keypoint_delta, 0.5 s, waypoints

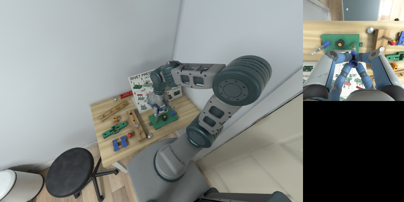R 38 585 401, -1 100 2, -95 -1 31, 20, tips 0 -19 157, 19 0 157, 0 20 157, -20 0 157. Base. Head -28 52. Camera 794, 0 79 62, 100 0 0

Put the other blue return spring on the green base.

R500531500486500505515501495t500506497i490500495m499488494r511500495 B500500500 E501500
